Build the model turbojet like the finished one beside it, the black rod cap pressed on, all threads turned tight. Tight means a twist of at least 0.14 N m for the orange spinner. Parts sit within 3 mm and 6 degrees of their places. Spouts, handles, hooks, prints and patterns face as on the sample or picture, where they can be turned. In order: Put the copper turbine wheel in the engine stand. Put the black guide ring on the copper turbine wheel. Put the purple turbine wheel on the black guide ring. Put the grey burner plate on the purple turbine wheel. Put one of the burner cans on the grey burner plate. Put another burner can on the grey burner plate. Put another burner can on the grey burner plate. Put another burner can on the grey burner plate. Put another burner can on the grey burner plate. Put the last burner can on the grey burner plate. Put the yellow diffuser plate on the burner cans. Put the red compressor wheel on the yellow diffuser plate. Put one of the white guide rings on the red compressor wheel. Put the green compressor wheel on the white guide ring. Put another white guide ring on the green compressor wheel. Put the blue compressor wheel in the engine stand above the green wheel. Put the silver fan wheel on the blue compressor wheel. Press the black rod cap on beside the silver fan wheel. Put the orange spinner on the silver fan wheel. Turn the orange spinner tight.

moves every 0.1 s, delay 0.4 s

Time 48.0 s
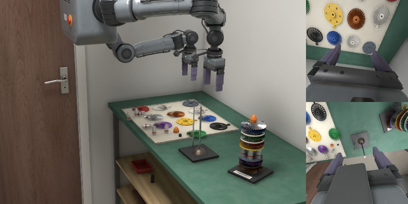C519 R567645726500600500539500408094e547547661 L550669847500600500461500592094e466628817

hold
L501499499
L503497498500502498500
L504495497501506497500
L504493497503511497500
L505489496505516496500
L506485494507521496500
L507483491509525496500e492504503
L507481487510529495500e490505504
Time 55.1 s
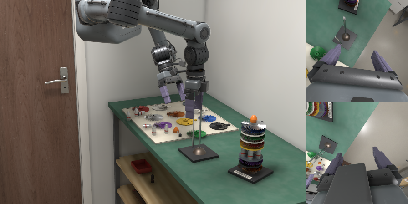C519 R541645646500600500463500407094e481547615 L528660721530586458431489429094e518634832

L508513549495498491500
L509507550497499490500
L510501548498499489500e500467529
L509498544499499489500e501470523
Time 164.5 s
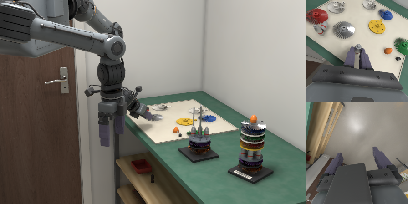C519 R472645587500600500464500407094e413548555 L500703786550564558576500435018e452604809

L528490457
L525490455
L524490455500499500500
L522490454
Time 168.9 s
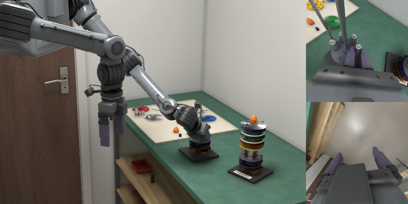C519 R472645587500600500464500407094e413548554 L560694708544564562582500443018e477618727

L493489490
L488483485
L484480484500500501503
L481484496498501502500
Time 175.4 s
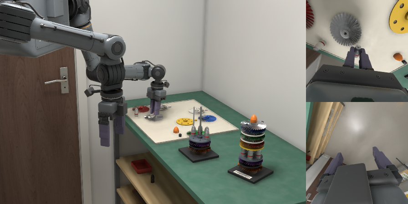C519 R472645587500600500464500407094e413548555 L506706805494600495570501428018e441638764

L526490455510501488500
L523490454510501488500
L521490452510502488500
L518490452510502488500
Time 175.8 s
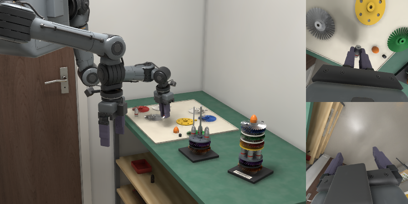C519 R472645587500600500464500407094e413548555 L520702785511599511569501427018e430641762

L516489453510501488500
L513490456509501489500
L510491457509501490500
L508491456509501491500
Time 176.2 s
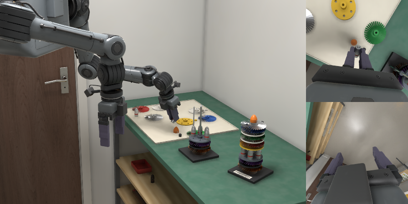C519 R472645587500600500464500407094e413548555 L530697764528592526567500426018e429636777

L506491456509501491500
L505491455509501490500
L505491452510501489500
L506489449510501489500
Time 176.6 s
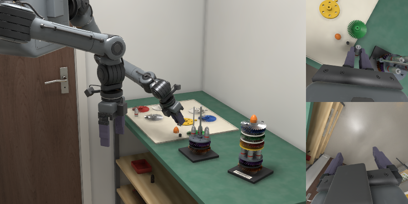C519 R472645587500600500464500407094e413548555 L535693744544581539567500425018e447627786

L506488448510501489500
L506488450510501489500
L508489452509502489500
L512491462508501491500
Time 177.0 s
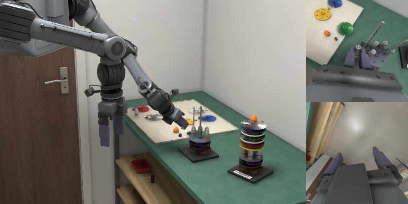C519 R472645587500600500464500407094e413548555 L538688724556566549566500425018e469619776

L518496483506501494500
L523502501503501496500
L524508514
L520513514
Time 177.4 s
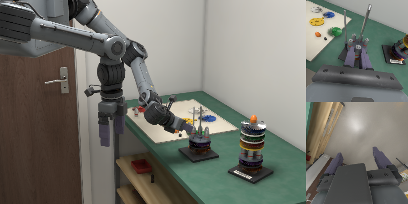C519 R472645587500600500464500407094e413548555 L542683702567548556564500424018e482616752

L510517509
L502515503
L500508500
L501502500
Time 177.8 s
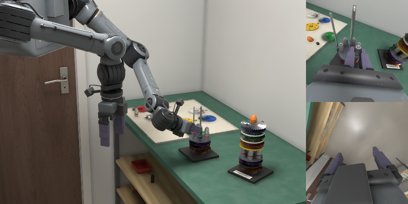C519 R472645587500600500464500407094e413548555 L552684704570542558564500423018e483614743

hold
hold
L499501500
L499502500
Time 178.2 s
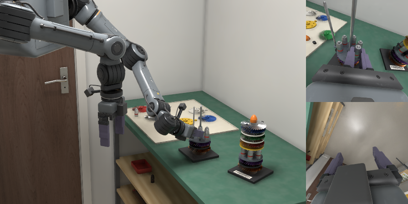C519 R472645587500600500464500407094e413548554 L554689705570542558564500423018e482615741

L499504500
L500504500
L500504500
L500504500
L500505500
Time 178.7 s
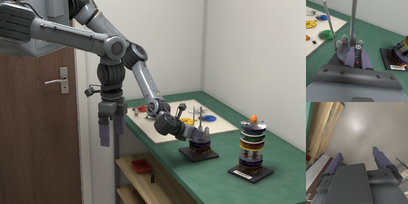C519 R472645587500600500464500407094e413548554 L553690705570542558564500423018e482615740

L500505499
L500503499
L500501500
hold
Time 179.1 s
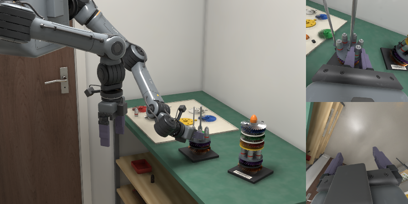C519 R472645587500600500464500407094e413548554 L553692705570542558564500423018e481616739

hold
hold
L499500500500500500510
L500500500500500500506
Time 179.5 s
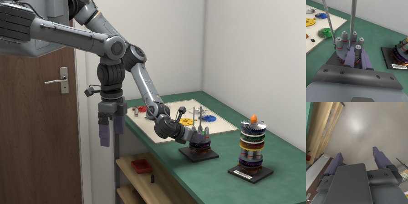C519 R472645587500600500464500407094e413548554 L554693705570542558564500423018e481617738

hold
L500500500
hold
hold
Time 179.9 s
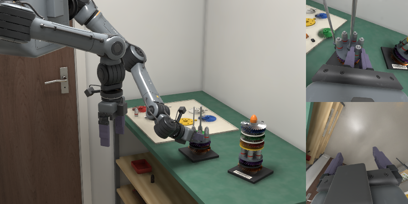C519 R472645587500600500464500407094e413548554 L553693705570542558564500423018e481617738

L498498498
L493493495
L488486491
L483481487
